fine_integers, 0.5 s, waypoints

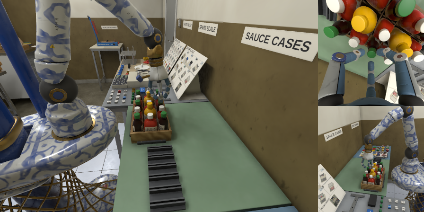R 438 -24 143, 8 -11 -99, 35 93 -8, 33, tips 0 -25 146, 21 12 147, -21 12 146. Base. Camera 180 -561 465, 36 77 -53, 91 -42 0
43816,-2400,14324,5324,29897,-1447,3298,0,-2529,14622,2098,1185,14654,-2078,1217,14629,0,0,0

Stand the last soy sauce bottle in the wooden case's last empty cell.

41388,-2326,20779,5313,29925,-1556,4968,0,-3274,14617,2838,1631,14657,-2881,1650,14629,-15,5,0
